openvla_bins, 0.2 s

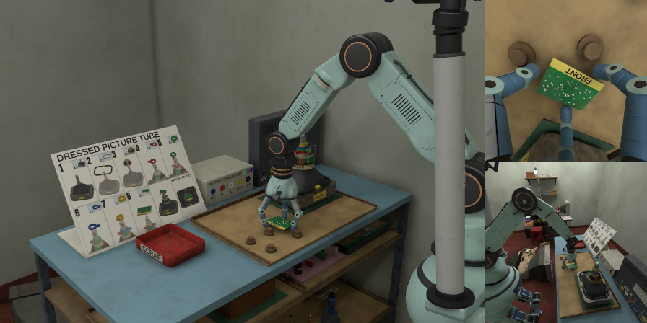R 117 181 1496, 1 94 34, -71 -24 66, 75, tips 0 -46 147, 39 23 146, -39 23 146. Base. Camera 722, 0 -94 -35

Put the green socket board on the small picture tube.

128 128 128 128 128 128 117 128 132 128 125 125 128 131 125 128 128 128 128
